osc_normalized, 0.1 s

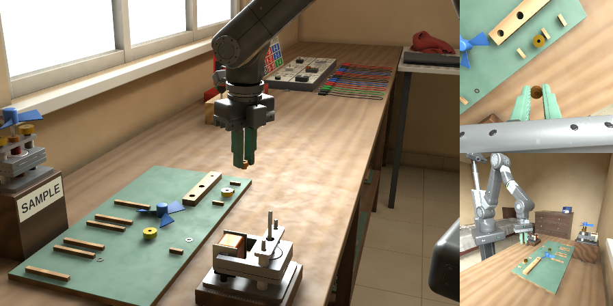R 542 105 119, 1 0 -100, -21 -98 0, 17. Base. Camera -18 809 466, 61 -72 -35, -76 -65 0

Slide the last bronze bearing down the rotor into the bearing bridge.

[-0.100, 0.092, 0.041, 0.005, 0.005, 0.074, 1.00, 0.000, 0.000, 0.000]
